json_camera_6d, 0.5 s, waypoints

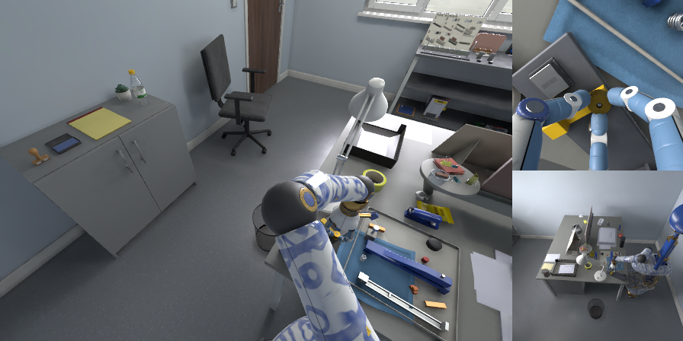R 290 225 784, 1 70 72, -52 61 -59, 19, tips 0 -17 147, 18 10 148, -13 10 146. Base. Head 31 46. Camera 764, 0 -70 -72
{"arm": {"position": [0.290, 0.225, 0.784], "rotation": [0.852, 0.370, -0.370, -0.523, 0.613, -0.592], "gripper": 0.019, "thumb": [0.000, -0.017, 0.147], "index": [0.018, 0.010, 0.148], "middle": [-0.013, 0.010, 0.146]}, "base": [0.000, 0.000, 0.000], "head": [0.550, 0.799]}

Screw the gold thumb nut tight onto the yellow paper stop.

{"arm": {"position": [0.290, 0.223, 0.782], "rotation": [0.856, 0.366, -0.366, -0.518, 0.615, -0.595], "gripper": 0.032, "thumb": [0.000, -0.024, 0.146], "index": [0.023, 0.013, 0.147], "middle": [-0.020, 0.013, 0.147]}, "base": [0.000, 0.000, 0.000], "head": [0.549, 0.799]}
